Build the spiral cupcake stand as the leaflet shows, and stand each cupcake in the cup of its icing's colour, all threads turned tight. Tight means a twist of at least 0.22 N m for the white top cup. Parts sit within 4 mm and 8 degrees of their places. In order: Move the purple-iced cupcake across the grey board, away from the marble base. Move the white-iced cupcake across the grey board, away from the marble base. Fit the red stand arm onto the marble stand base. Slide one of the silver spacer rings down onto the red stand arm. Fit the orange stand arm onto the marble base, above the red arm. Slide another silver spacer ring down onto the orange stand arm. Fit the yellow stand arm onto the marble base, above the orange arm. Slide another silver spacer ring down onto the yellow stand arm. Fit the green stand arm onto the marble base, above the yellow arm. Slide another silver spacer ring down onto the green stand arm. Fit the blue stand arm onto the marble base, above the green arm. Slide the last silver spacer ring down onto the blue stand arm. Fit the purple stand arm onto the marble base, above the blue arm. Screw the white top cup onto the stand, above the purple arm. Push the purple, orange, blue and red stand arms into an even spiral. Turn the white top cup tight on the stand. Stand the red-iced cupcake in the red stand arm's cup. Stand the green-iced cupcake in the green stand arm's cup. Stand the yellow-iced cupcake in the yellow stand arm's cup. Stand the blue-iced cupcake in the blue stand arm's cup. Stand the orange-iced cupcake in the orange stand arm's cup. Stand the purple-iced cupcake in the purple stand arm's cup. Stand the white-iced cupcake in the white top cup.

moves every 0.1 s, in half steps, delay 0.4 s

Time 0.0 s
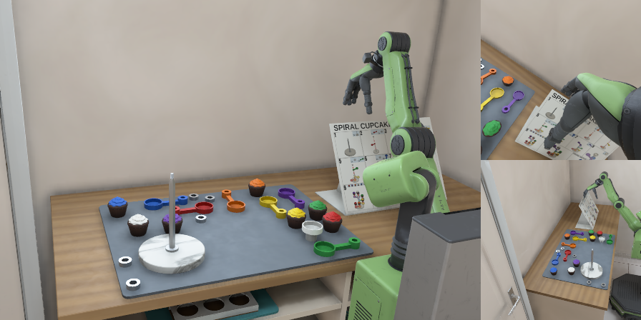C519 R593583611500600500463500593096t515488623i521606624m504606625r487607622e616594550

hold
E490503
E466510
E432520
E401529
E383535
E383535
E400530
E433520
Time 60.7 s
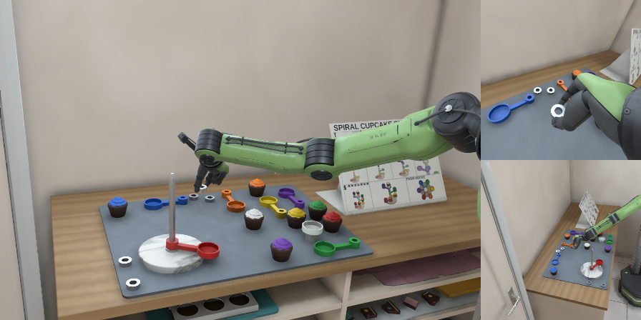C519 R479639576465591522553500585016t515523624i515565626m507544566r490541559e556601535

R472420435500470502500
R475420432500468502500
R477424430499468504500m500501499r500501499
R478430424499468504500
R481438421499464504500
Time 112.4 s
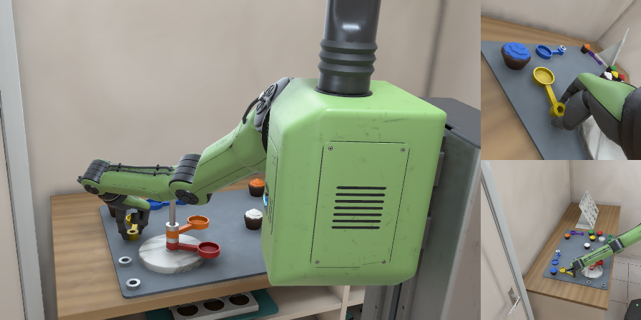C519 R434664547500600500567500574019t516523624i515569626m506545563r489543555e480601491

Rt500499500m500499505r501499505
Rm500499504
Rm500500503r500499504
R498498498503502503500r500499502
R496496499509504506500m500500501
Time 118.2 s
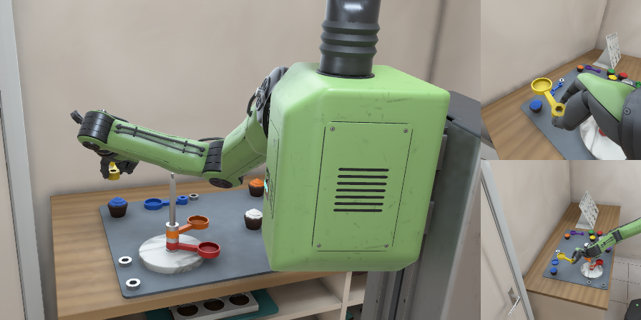C519 R425615540464586537570498572015t515525624i515565625m507545563r490543555e496591501

R502454500e500456502
R502458500e502458500
R500458500e502458500
R500458500e502458500
R500464500e502460500
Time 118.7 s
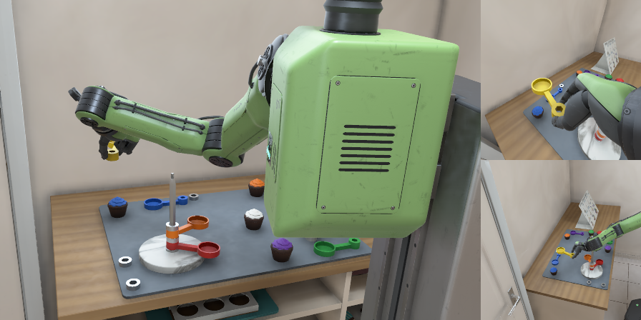C519 R425603540464586537570498572015t515525624i515565625m507545563r490543555e496579501

R502478500e504470499
hold
hold
hold
hold
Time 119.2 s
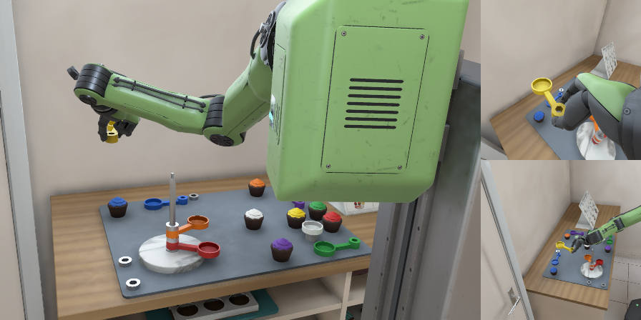C519 R425592540464586537570498572015t515525624i515565625m507545563r490543555e496568501

hold
R500496498 B499500501
B492500504
B481500508
B469500514
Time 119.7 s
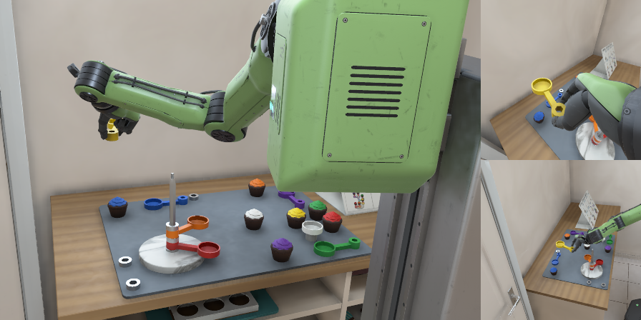C519 R425592540464586537570498572015t515525624i515565625m507545563r490543555e496568501

B459499518
B450499523
Rt501522494 B443499525
B438499527
R500500500 B435498530
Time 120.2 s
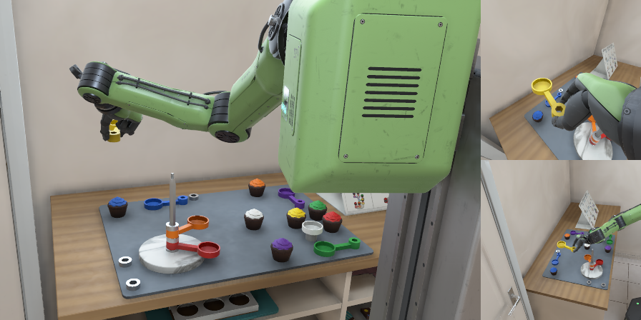C519 R431592536463586536567498574015t515525624i515565625m507545563r490543555e504568500

B435498530
B437498528
B441499525
B448499523
B456499521
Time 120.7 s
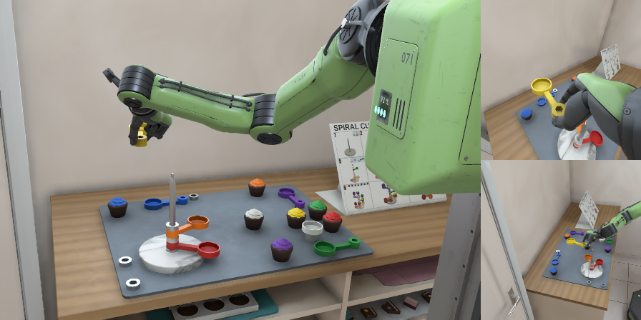C519 R448592529459586532559498580015t515525624i515565625m507545563r490543555e527568499

B465499517
R496502498 B476499510
B488500504
R496500500
hold
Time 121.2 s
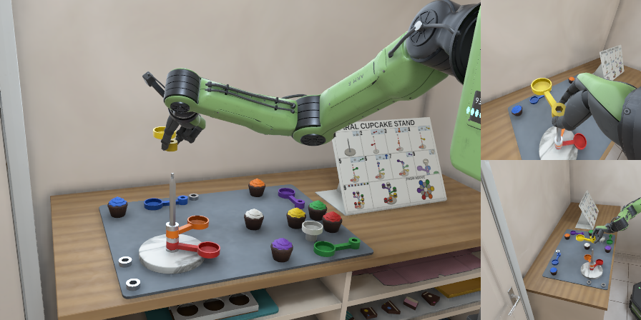C519 R466591523456586528552499585015t515525624i515565625m507545563r490543555e545568500

hold
hold
hold
hold
hold
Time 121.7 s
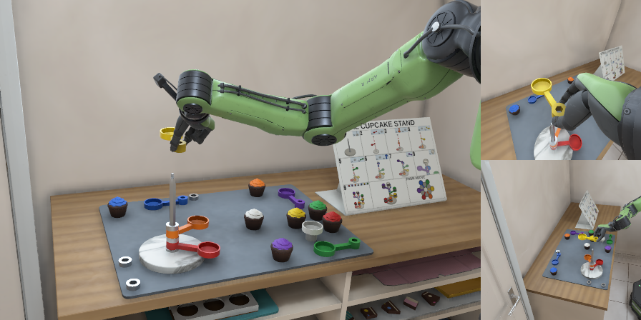C519 R468592523456586528551498586015t515525624i515565625m507545563r490543555e547568501

hold
R496512502496502496500
R496524504492502490500
R490538508492498490500
R484546514492496490500
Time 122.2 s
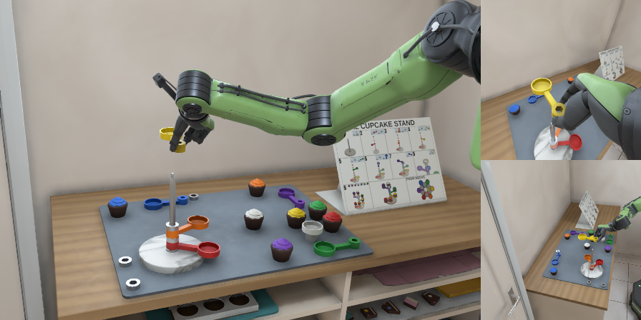C519 R469592523456586528551498586015t515525624i515565625m507545563r490543555e547568501

R484542514494494494500
R486530512498492498500
R494516506
hold
hold
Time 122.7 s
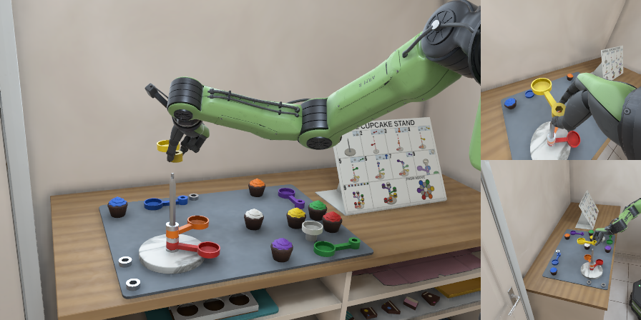C519 R466601525463591522550500587015t515525624i515565625m507545563r490543555e544570497

hold
hold
hold
hold
R502502500
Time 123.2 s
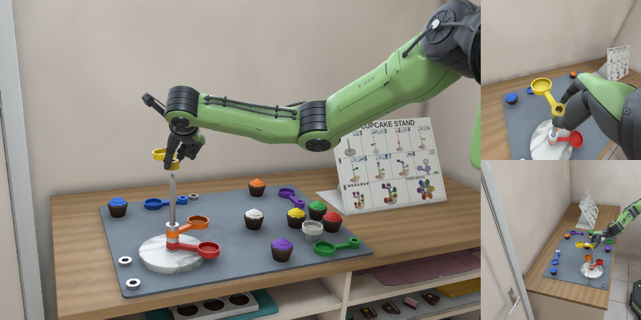C519 R465604526463591520547500588015t515525624i515565625m507545563r490543555e544570497

R500510500e500512500
R500524500e500526500
R500536500e500538500
R500546500e502544500
R500556500e502548498
R500552498e502548498
R500548498e500546500
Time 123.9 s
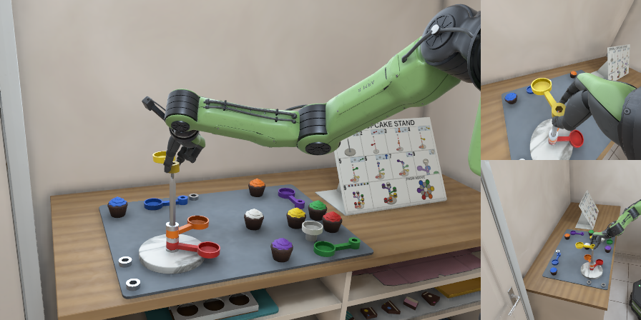C519 R465608526463591520547500588015t515525624i515565625m507545563r490543555e544575497

R500544500e500544500
R500544500e500544500
R500544500e500544500
R500544498e500544500
R500542498e500544500
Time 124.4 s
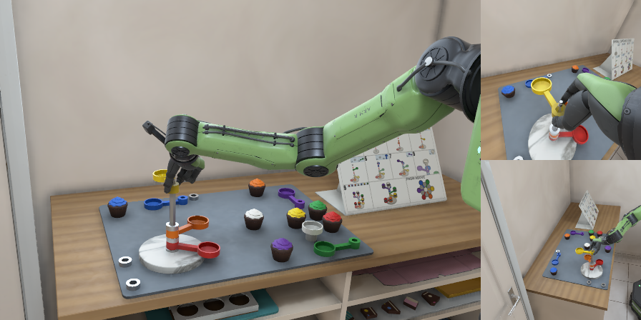C519 R465622526463591520547500588015t515525624i515565625m507545563r490543555e544588497

R500544500e500544500
R500544500e500544500
R500538498e500542500
R500526500e498536502
R500514500
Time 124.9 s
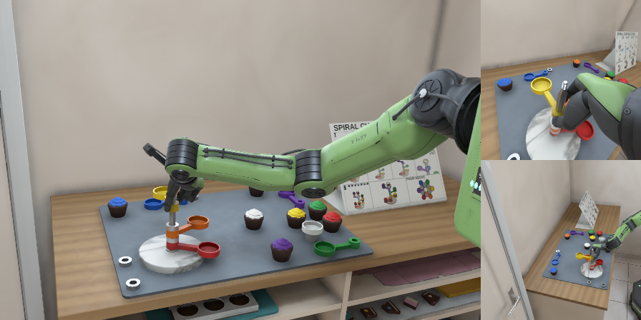C519 R465634526463591520547500588015t515525624i515565625m507545563r490543555e544600497

hold
hold
hold
hold
Rt502516496i502486496
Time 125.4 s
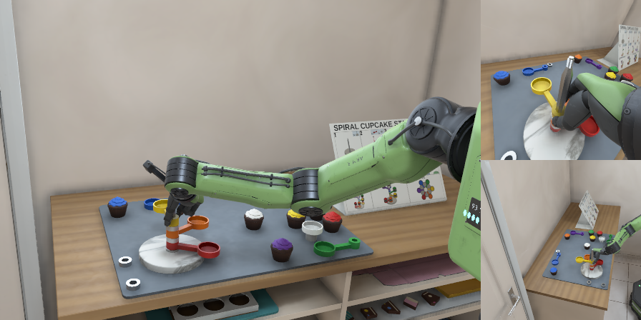C519 R465641526463591520547500588015t514525624i515565625m507545563r490543555e544608497

Rt501505499i501496499
Rt500499500i500501500
Rt500498500i500502500
Rt500497500i500503500
Rt500496500i500505500m500500501r500500501
Rt500488500i500512500m500499505r500498505
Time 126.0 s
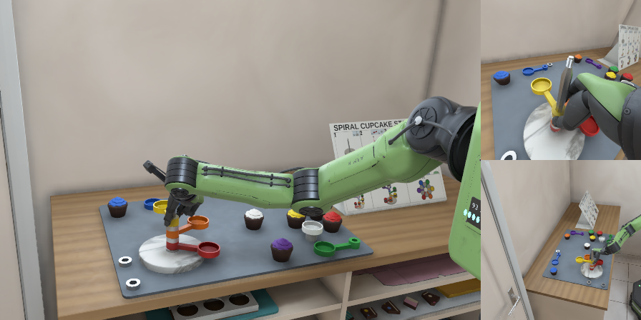C519 R465642526463591520547500588016t515524624i515566625m507545563r490543555e544608497

Rt500491500m500499506r500498507
Rt500494500m500500506r500498508
Rt500499500m500500506
Ri500501500m500500505r500499504
Rr500500502
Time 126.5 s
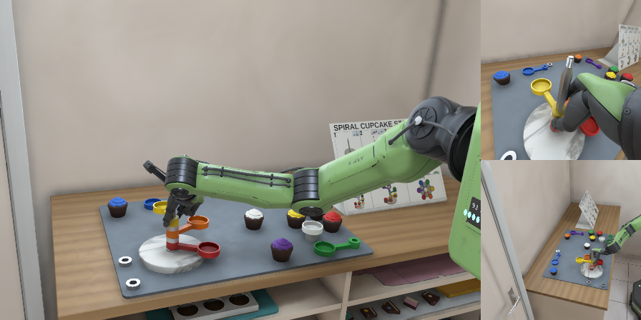C519 R465642526463591520547500588029t515516624i515575625m507544566r490542558e544608497

R504502496500500498500m500500502
R516510484498502492500
R531520471496502486500
R533528455494498484500
R527530447492492484500
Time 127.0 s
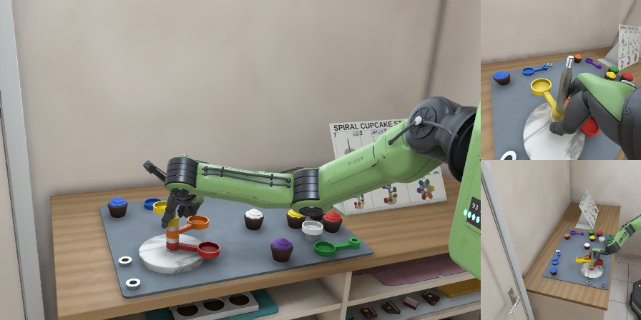C519 R465642526463591520547500588034t515513624i515580625m507544573r490540566e544608497

R514528444492484488500
R494524444490478492500
R473518445490472498500
R455514451490468504500
R445510460492468508500
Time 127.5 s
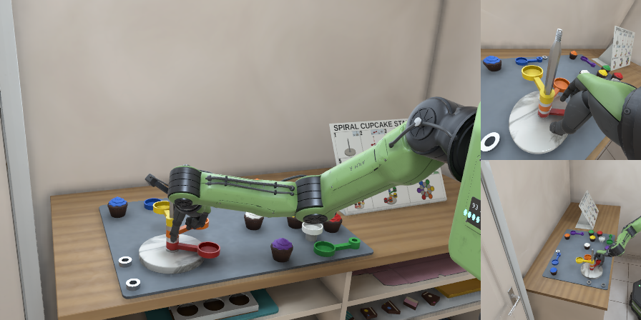C519 R472648515474595515544498590034t515513624i515580625m507544574r490540566e547613493

R439506470494468510500
R433506480496466512500
R428506490498466514500
R426506506502468516500
R427510524504472516500
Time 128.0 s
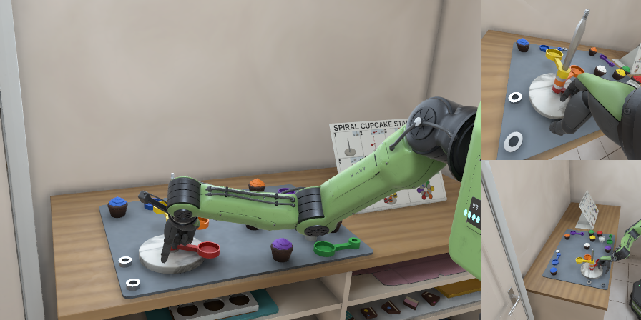C519 R462652502471596500518506598034t515513624i515580625m507544574r490540566e544616487

R439516542506476512500
R452518555508482508500
R470518555508488506500
R487514548506494504500
R497508528504498502500
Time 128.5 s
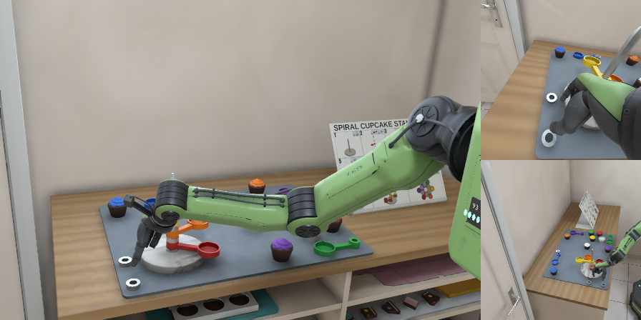C519 R443655503461592490488506599034t515513624i515580625m507544574r490540566e539613485

R502500510
hold
hold
hold
hold
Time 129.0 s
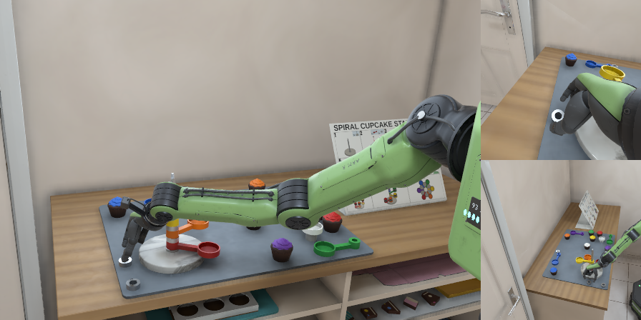C519 R437658514459591491479500598034t515513624i515580625m507544574r490540566e536610485

R500500500
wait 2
R500516500500496500500t500505500i500495500
R500532500500494500500
R502534500500494500500t500505500i500495500
R500526500500496502500t500504500i500495500
R500516500500496500500t500504500i500495500
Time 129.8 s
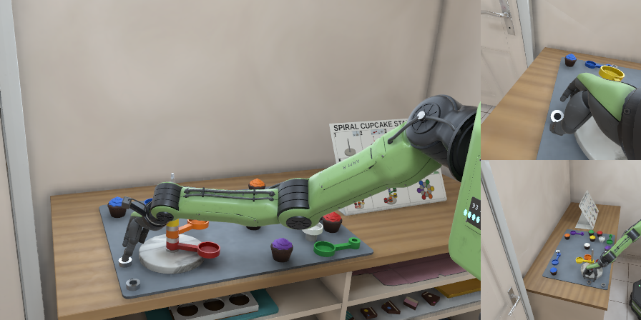C519 R437659514459591491479500598033t515514624i515579625m507544574r490540566e536610485

R500508500t500504500i500495500
Rt500504500i500495500
Rt500505500i500495500
R502504502i500495500
Rt501506500i500494500
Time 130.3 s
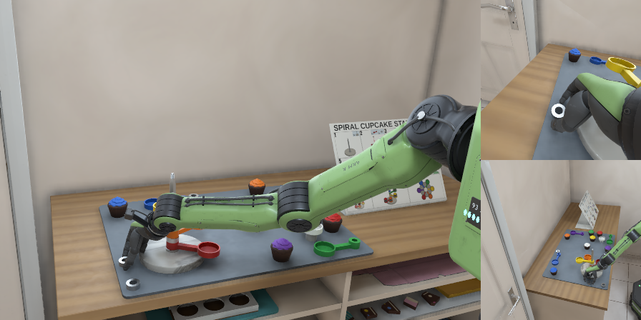C519 R437665514459591489475500597024t515519624i515572625m507544574r490540566e536611484

Rt501506500i500494500
Rt501507500i500496500
Rt501507499i501495499
Rt502512497i502490496m500500497r500500497
Rt502517496i503485495
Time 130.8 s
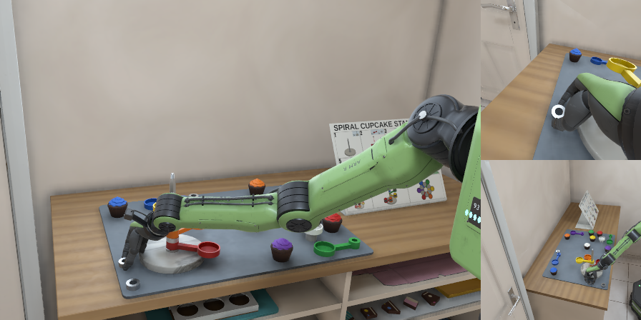C519 R437665514459591489474500597019t514521625i515565626m507544574r490540566e536611484

Ri502486495m500500497r500500497
Ri502486496m500500497r500500497
Rm500500497
Rm500500497r500500497
hold
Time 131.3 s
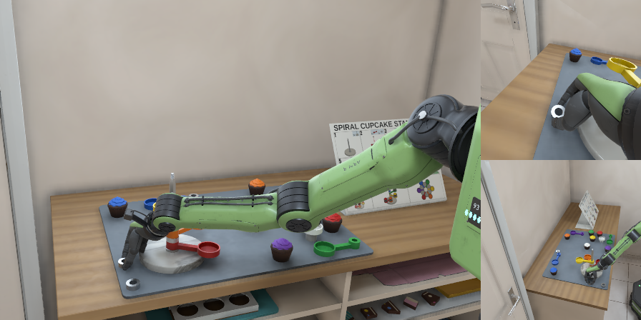C519 R437665514459591489474500597016t515522625i516563625m507544571r490540563e536611484

R504496504m500500497r500501497e506496504
R504484504e504484504
R502468504t501514497i501488496m500500497r500501498e504468502
R502452502t501510498i501492498m500500497r500501498e502460502
R502442500t500508498i500493498m500501498e504456504
R502446500i501493498m500501500r500501500e502456504
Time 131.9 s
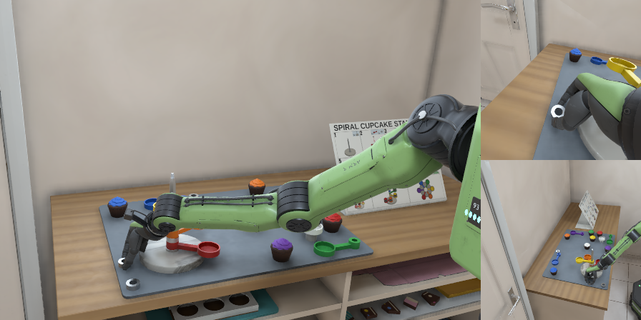C519 R437665514459591489474500597016t515523625i516563626m507544567r490541558e536609484

R500452500e502456502
R500454500r500500501e500456500
R500456500e500456500
R502456500e500456500
R500454500e502456500
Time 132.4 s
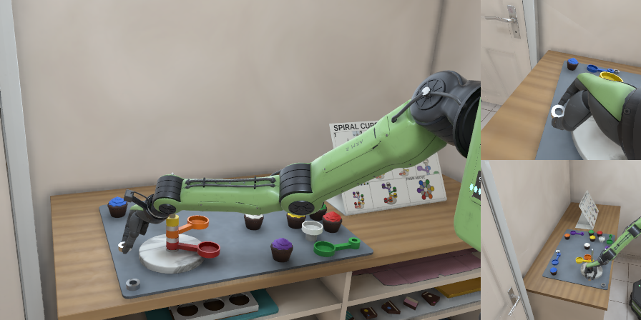C519 R437652514459591490475500597017t515523624i515564626m507545564r490542557e536597485

R500454500e500456500
R500454500e502456500
R502456500e502458500
R502464500e500458498
R500476500e498468498
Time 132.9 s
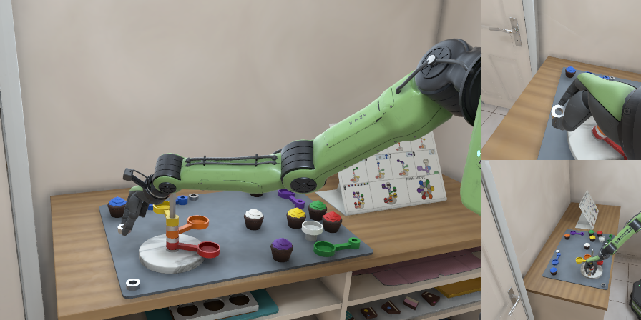C519 R437639514459591490475500597017t514523624i515564625m507545564r490542557e536585485

Re500486498
hold
hold
hold
hold
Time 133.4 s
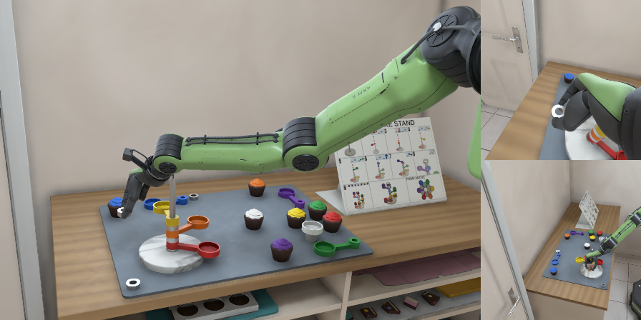C519 R437630514459591489475500597017t514523624i515564625m507545564r490542557e536575484

R502474500500506500500
R504450502498514500500
R514434512498524502500
R525428521498530500500
R535434527498534500500i501491498
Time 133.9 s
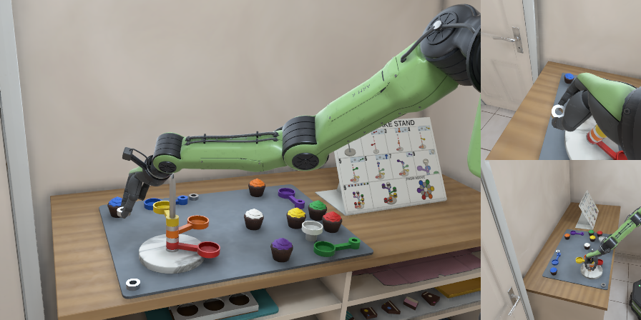C519 R437629514459591490476500597017t514523624i515564625m507545564r490542557e536576485

R543444527500536500500t500510498i501490497
R547454525500536500500t501511498i502488497m500500499r500500499
R549462523500536500500t501513497i502487496r500501499
R551472521500536498500t501514497i502486496
R552478517500534498500t501516497i502485495
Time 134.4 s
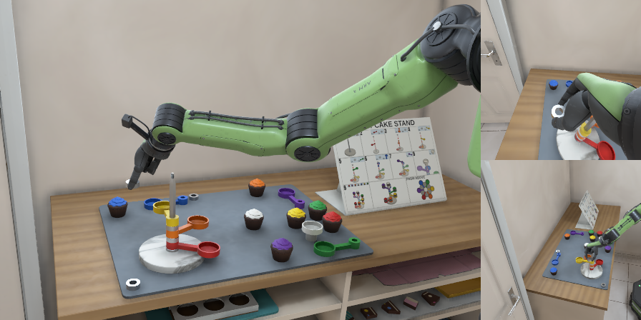C519 R444611520457590501504501600017t514523624i515564626m507545564r490542557e539573491

R552486511502534498500
R550494507500532498500
R542500503500526500500m500500499
R530504499500518500500t501514497i502487496r500500499
R516502498500510498500t501509498i501491498
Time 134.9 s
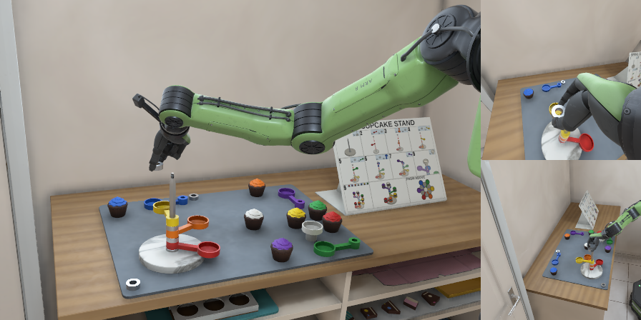C519 R458604526460590515536501593016t514523624i515564625m507545563r490543556e542571496

R506500500t501508499i501493499m499500501r500499500
Ri501493498r500499501
Rm500500502r500499502
Rt501507499
hold
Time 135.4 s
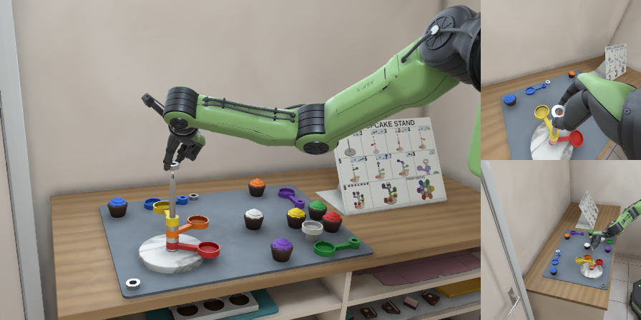C519 R465604526463591521550500587017t514523624i515564626m507545563r490543556e543571497

hold
R500510500500498500500
R500524500500496500500
R500530500500494500500
R500528500500494500500
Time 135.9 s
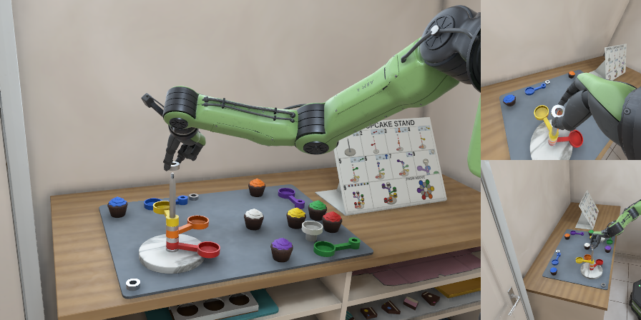C519 R465605526463591521550500587017t514523625i515564625m507545564r490542557e543571497

R500526500500494500500
R500528498500492500500
R500542498500488500500
R500554500500484500500
R500558502500480502500
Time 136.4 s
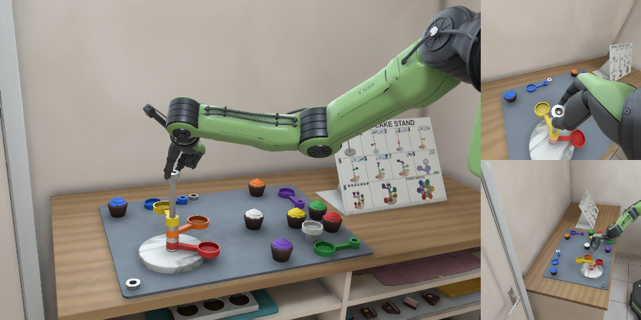C519 R465611527462591519546500589017t514523625i515564625m507545564r490542557e545574496

R500558502500478502500
R500558502500476500500t500509498i501491498
R500556500500476500500t500508498i501492498
R500546500500480500500
R500532500500486500500
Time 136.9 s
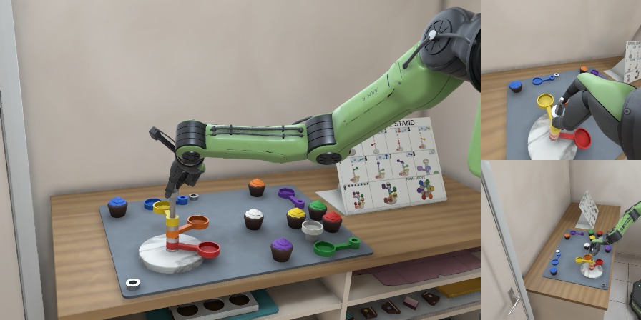C519 R465627527459590512529500596017t514522625i515564625m507545564r490542557e551578496

R500518500500490500500
R500510500500494500500
R500506500
R500502500500498500500
hold
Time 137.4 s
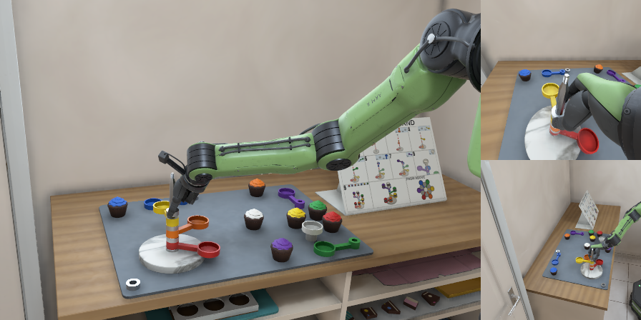C519 R465636527458591506515500599017t514523624i515564625m507545564r490542557e554580496

R500500500
hold
hold
Rt500504499i500496499
Rt500499500i500499500
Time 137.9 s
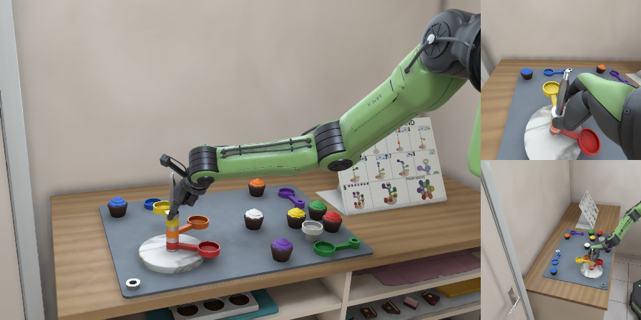C519 R465637527458591506513500599017t514523624i515564625m507545564r490542557e555580496

Rt500498500i500502500
Rt500497500i500503500
Rt500496500i500504500
Rt500493500i500510500m500500502r500499502
Rt501492500i500513500m500499505r500499505
Rt501496500m500499507r500499506
